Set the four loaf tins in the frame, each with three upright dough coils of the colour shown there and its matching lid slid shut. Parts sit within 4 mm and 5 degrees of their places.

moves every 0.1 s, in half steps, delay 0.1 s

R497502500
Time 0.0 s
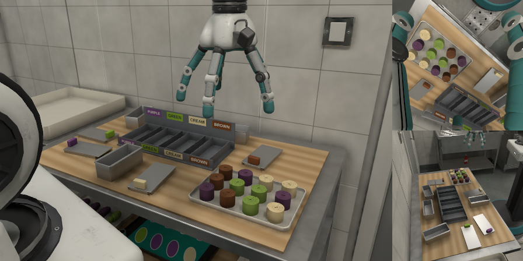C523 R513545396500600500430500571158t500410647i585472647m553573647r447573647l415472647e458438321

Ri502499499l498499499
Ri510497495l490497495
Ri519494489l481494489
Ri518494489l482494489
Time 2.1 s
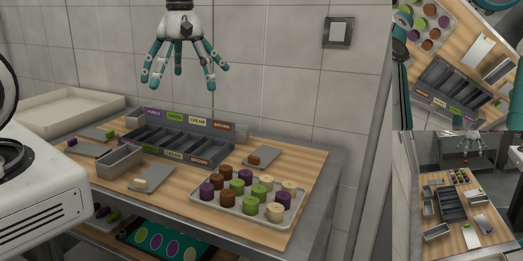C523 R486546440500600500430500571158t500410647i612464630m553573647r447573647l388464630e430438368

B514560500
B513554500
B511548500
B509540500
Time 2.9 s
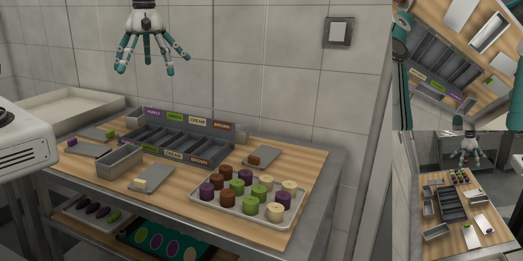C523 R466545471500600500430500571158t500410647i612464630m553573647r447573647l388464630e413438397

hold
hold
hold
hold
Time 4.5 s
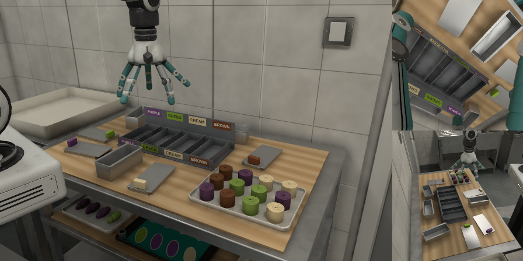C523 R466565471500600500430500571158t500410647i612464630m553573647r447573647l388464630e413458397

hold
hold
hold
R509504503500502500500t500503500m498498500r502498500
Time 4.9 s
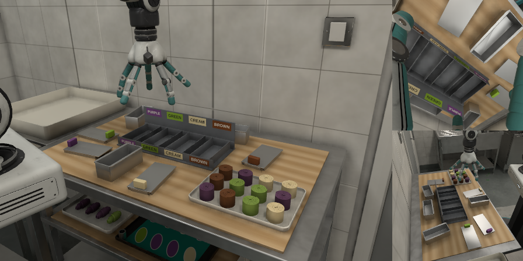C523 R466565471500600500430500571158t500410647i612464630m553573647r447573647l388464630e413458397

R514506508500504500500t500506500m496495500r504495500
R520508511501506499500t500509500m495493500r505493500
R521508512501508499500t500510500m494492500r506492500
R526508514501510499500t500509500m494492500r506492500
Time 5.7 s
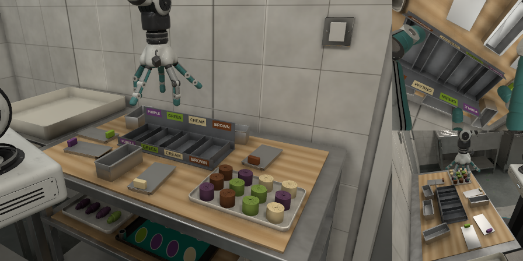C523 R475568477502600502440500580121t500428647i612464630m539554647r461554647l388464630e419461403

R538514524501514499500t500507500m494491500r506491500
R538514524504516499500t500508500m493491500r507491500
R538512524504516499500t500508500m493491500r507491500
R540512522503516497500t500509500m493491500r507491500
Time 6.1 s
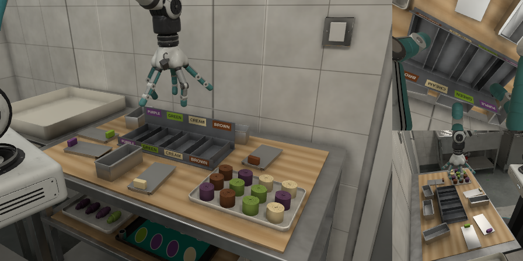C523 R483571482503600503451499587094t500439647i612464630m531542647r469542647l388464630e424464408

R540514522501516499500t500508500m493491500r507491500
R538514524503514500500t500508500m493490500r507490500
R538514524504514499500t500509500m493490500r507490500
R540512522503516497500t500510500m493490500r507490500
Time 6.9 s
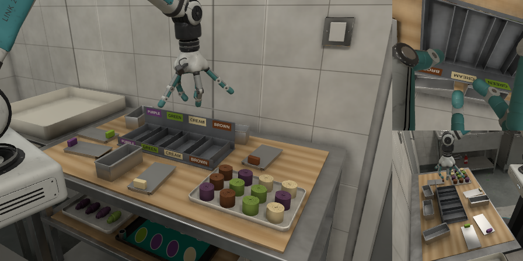C523 R499576492506600506472496596045t500464646i612464630m516523647r484523647l388464630e434472418

R538514524504514499500t500511500
R538514524504516499500t500501500m498497499r502497499
R540512522504516499500t500508496i499501501m494491496r507491496l501501501
R540512522504514499500t500502500i501500499m500499500r500499500l499500499
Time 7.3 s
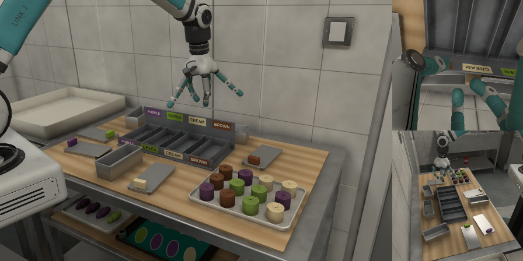C523 R506578497507599508482494598034t500471645i611464631m513519645r487519645l389464631e439477422

R538514524503514500500m501502501
R538514524503516500500t500500502r497504502
R538514524504516499500t500503499i502499498m498498499r502498499l498499498
R538514524504516499500t500512494i499500501m493491495r507491495l501500501
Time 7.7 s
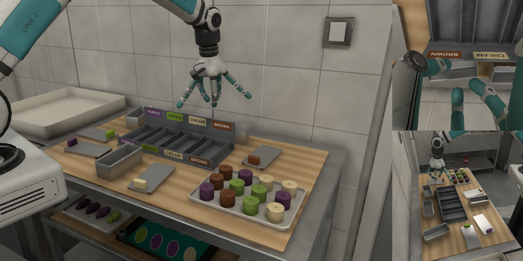C523 R514580502509599509493492599033t500474646i611464631m514519646r486519646l389464631e444483426

R538514524503514500500t500499500i502499498m501501500r500501500l498499498
R538514521503514500500t500503500i501500499m499499500r501499500l499500499
R540514522504516499500t500495504i502499498m504506503r495506503l498499498
R538512524506516500500i502499498r497504502l498499498
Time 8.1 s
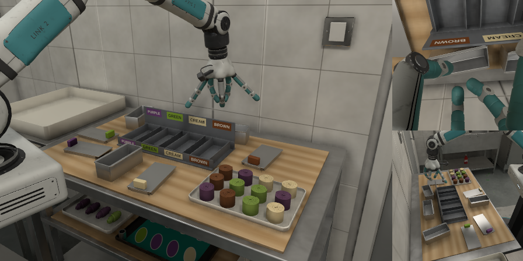C523 R522583507510599510504489599027t500478645i611464631m512517645r488517645l389464631e449490430

R538514524506514500500
R538514521503514500500
R537516522503516500500
R537516522504516499500
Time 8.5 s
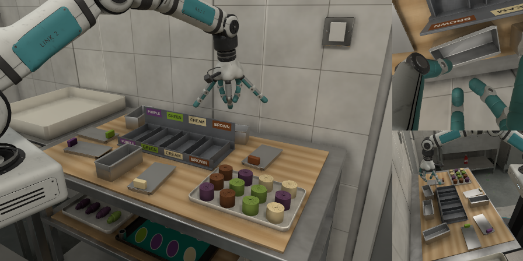C523 R529585512511599512516487598034t500475647i613463629m514520646r486520646l387463629e454499434

R537518522506516500500
R537518522506514500500
R534520519503514500500
R530520518503512500500
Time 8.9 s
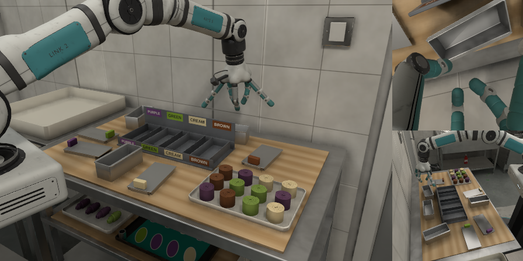C523 R537589517513598513526484595034t500475647i613463629m514520646r486520646l387463629e459511437

R527522515504512499500
R521522512504510499500
R517520508503510500500
R511520506503508500500
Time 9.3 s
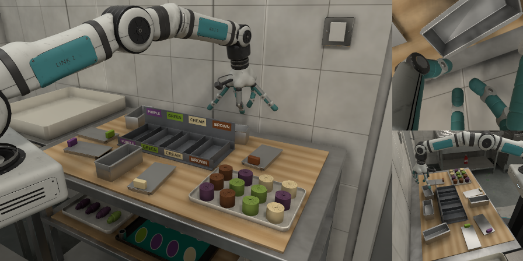C523 R541594520514598514535482592034t500475647i613463629m514520646r485520646l387463629e461520439

R509518503503506500500
R504510501
hold
hold
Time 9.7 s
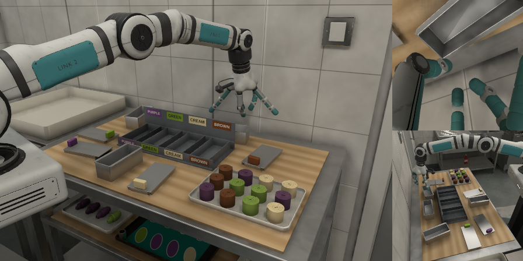C523 R542595520514598515536481591034t500475647i613463629m514520646r485520646l387463629e462522439

hold
hold
hold
R504502499
R506502497
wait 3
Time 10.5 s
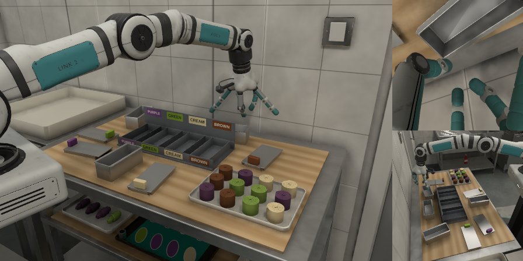C523 R542595520514598515536481591034t500475647i613463629m514520646r485520646l387463629e462522439

R507534496500502500500
R513562493
R511574494500502503500
R507562499t500502500m500499500r501499500
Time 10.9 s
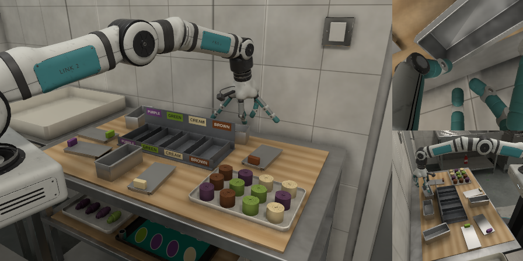C523 R544607519514598515538481591034t500475647i613463629m514520646r486520646l387463629e463528440

R504550499t500506500m498496500r503496500
R501534499
R501518499t500506500m497496500r503496500
Rt500506500m497496500r503496500
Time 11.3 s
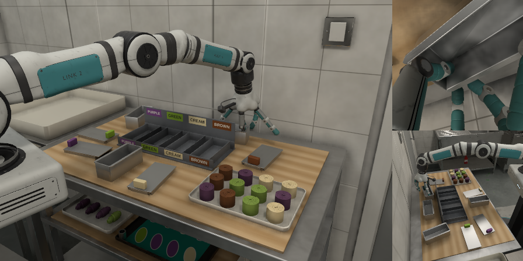C523 R544613519514598515538481591024t500481647i613463629m512517646r488517647l387463629e464532440

Rt500506500m497496500r503496500
Rt500500499m497496500r503496500
Rt500498499m497496500r503495500
Rm497496500r503495500
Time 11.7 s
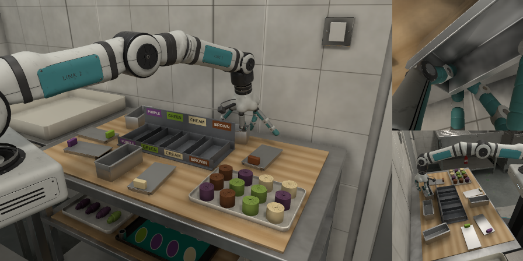C523 R544613519514598515538481591015t500483647i613463629m509513647r491512647l387463629e464532440

Rm497496500r503495500
Rm497495500r504495500
Rm496495500r505494501
Rm495494501r505494501
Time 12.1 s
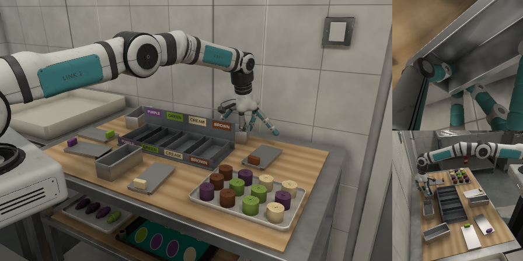C523 R544613519514598515538481591009t500482646i613463629m507508648r494507649l387463629e464532440

Rt500503499m494494500r505494499
Rt500512495i498501502m492491492r509489492l502501502
Rt500502500i500501500m495497499r504498498l500501500
Rt500499500m494498499r505499498
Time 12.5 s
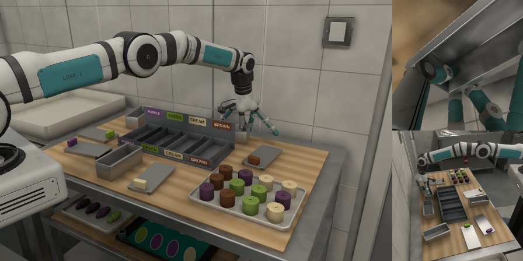C523 R544613519514598515538481591002t500487645i612464630m506503648r494502649l388464630e464532440

Rt500509494i499500501m488490492r511490492l501500501
Rt500520487i494501505m483481483r517481485l506501505
R501498499t500523484m481480480r520479481
R501478499i494502505r520480481l506502505
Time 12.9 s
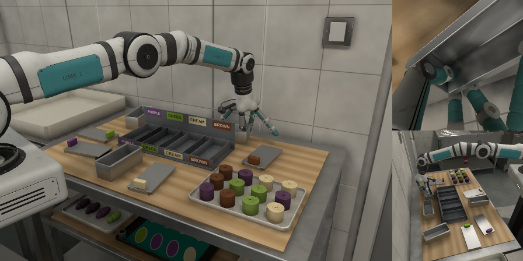C523 R544613519514598515538481591000t500488644i608465634m505501648r494501649l392465634e464532440

R501454499t500521485i494502505m481482482l506502505
R501432499500504500500i494502505r520479481l506502505
R499418499501510501500i494502504l506502504
R486406497504524507500m481481482
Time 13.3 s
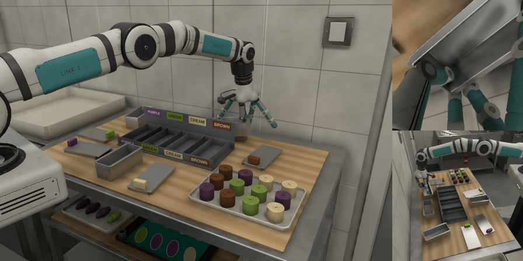C523 R543597519514598515543480588000t500488644i600467640m505501648r495500649l400467640e463524439

R467408493506536511500
R446426489506542511500i495502503m481481481l505502503
R428446485504542510500i494502504l506502504
R411466483506542511500
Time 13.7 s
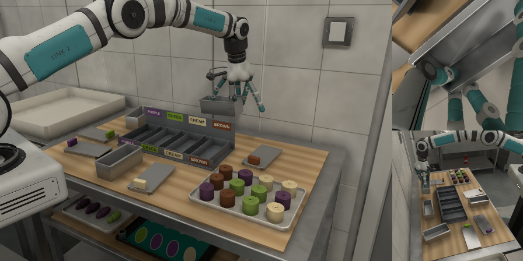C523 R533584517512598516566480573000t500488644i596469642m505500648r495500649l404469642e456504436

R398482481506544511500
R394494480504546513500
R392498479506546514500
R394500480506548514500i501500499r520479480l499500499
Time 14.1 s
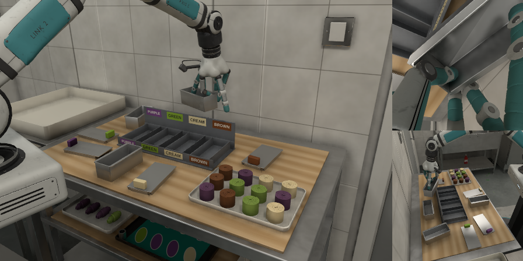C523 R510581513510598517587483546000t500488644i593470644m505500648r495500649l407470644e443485430

R394500480504548513500
R394502480504546513500
R394502480506546514500i498501501l502501501
R394500480504546516500
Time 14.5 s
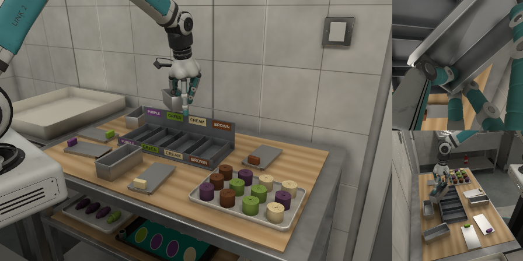C523 R486582509508598517599489512000t500488644i593470643m505500648r495500649l407470643e431473423

R394498480503548514500
R395502481503548514500
R395506481504546513500
R399518483504546513500
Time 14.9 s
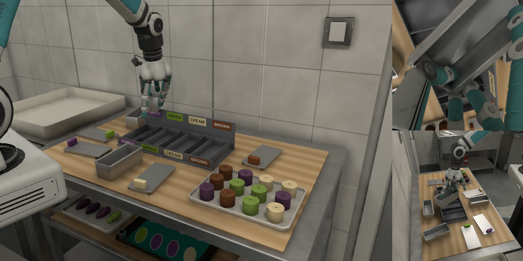C523 R463582505506598518597498477000t500488644i592471644m505500648r495500649l408470644e420466417

R409530484503544514500
R433542488502538513500
R463548492502530510500t500520486i498500500m481481481r520478479l502500500
R486536497503518506500
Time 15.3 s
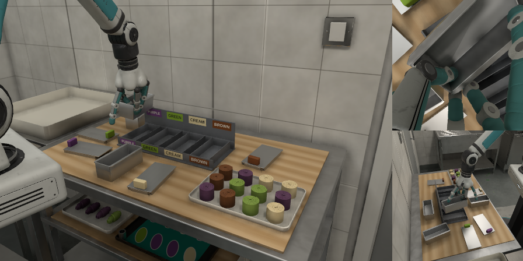C523 R447590503503598518587506451000t500488644i591471645m505500648r495500649l409471645e416465417

R499516499
hold
hold
hold
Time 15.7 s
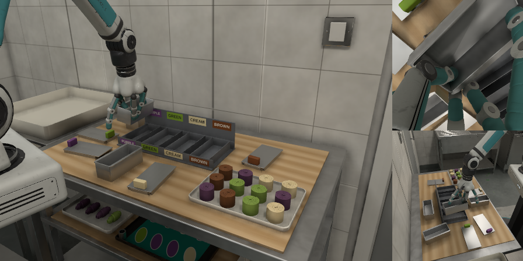C523 R446592503503598518585507448000t500488644i590471644m505500648r495500649l410471644e416466418

hold
hold
R504500501
hold
Ri499500501r519477478l501500501
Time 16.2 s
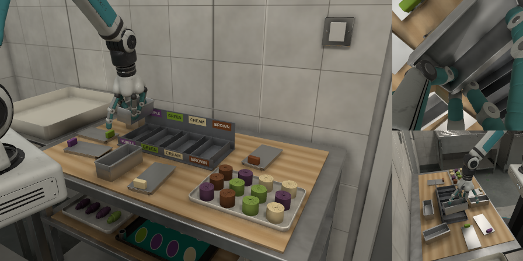C523 R447592503503598518586507449000t500488644i590471644m505500648r495500649l410471644e416466418

hold
hold
R501502504491506494500
R500504508484512487500
R499506513481514485500
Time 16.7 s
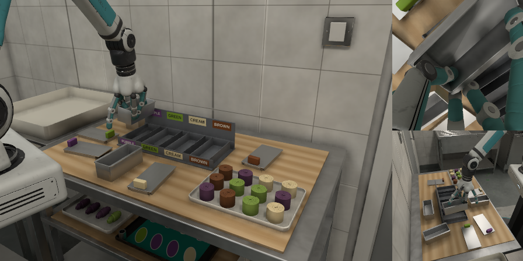C523 R446592504508599512583500445000t500488644i589471645m505500648r495500649l411471645e415467421

R500506508481512485500
R501510504489508489500
R503518503
R506532503
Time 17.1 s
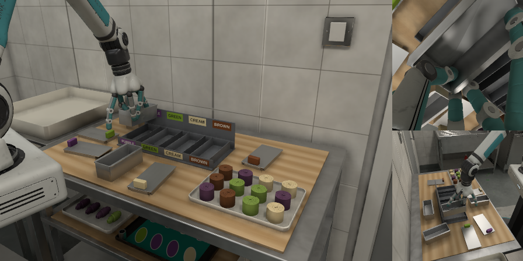C523 R446595505516599502579488440000t500488644i589471645m505500648r495500649l411471645e414470426

R507544507500500503500
R509542508
R507532507t501519487r520476477
R509522508
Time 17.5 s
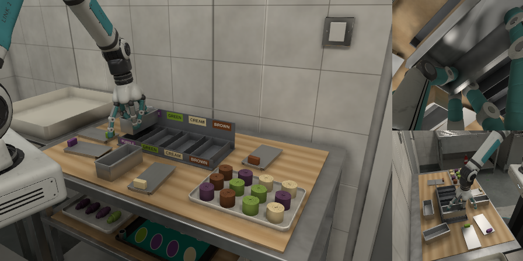C523 R447603505515599501580489440000t500488644i589471645m505500648r494500649l411471645e416474431

R509520511
R509524511
R509528511504500499500
R509530511t500521485r521480480
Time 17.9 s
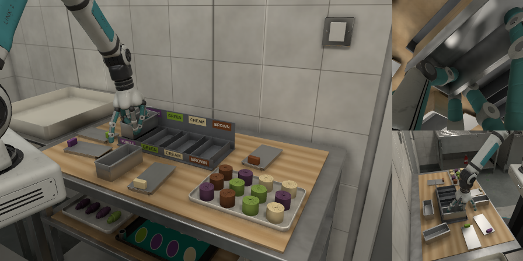C523 R447607505515599502580489441000t500489644i589471645m504501648r494501649l411471645e417475433

R507532510
R506536508
R506538506496500496500t500515490m486485487r516484486
Rt500505497m495494496r506494496
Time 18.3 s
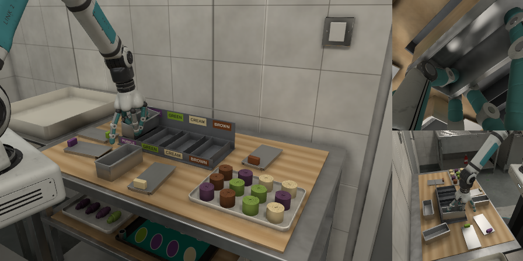C523 R447607506513599506580493440000t500490643i589471645m504502649r494502649l411471645e418476433

R506534503t500499500m500500499r500500499
Rm501501497r498502499
Rt500499500m500501497r498503499
R503520491t500501499m500502498r499503499
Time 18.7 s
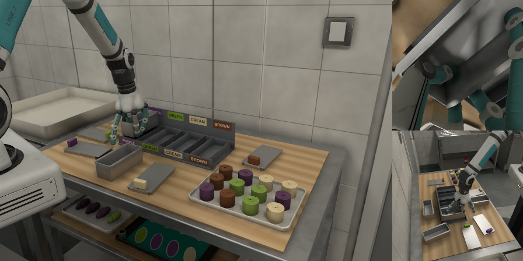C523 R447609508513599506580493440004t500486645i589471645m506502646r491503648l411471645e418477434

Rt500498499m501503500r499503498
R501518493t500493499i508498496m504508500r497507498l492498496
Rt500486500i515496492m507514500r494513499l485496492
Rt500482501i515495491m508514500r494514500l485495491
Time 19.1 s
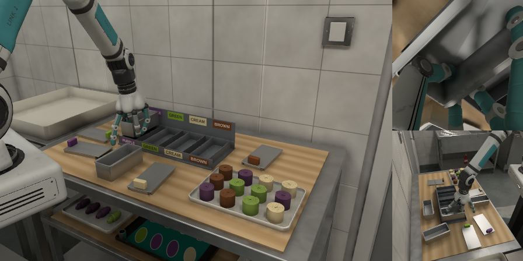C523 R448609507514599505580492440014t500481643i596469642m509509646r489509646l404469642e418476434

Rt500481503i511497493m506510501l489496492
Rt500483504i509499493l494498495
Rt500484504i509500493r500502500l494498495
Rt500486504i507501495
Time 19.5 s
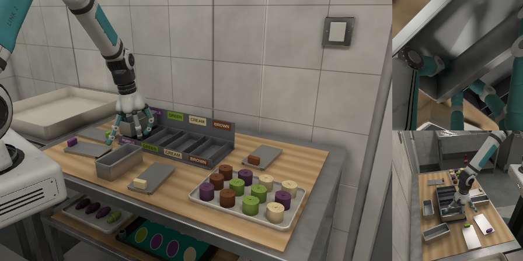C523 R448609507514599505580492440035t500471643i608462633m515519646r485519646l395465636e418477434

Rt500486505i507502495m500501500
Ri507502494l496499496
Rt500487505i507501494l496499496
Rt500488505i506501494
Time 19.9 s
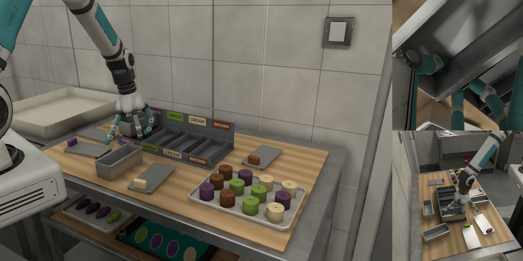C523 R448609507514599504580492440037t500469644i614463628m515519646r486519646l391464633e418477434

Rt500488505i506500494l497499498
Rt500489505
Rt500489505l497499497
Rt500490505
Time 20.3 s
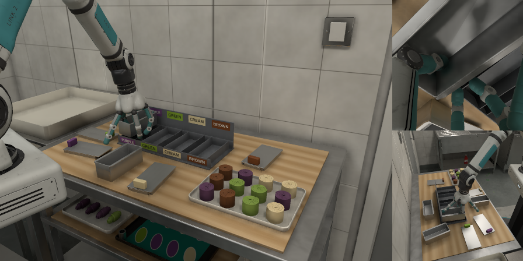C523 R448609507514599505580492440038t500467646i615464628m515519646r486519646l389464630e418476434

Rt500491504i504499495
Rt500492503
Rt500493502i504498494
R500514497t500494502i503498495
R501500499t500495502i503498496
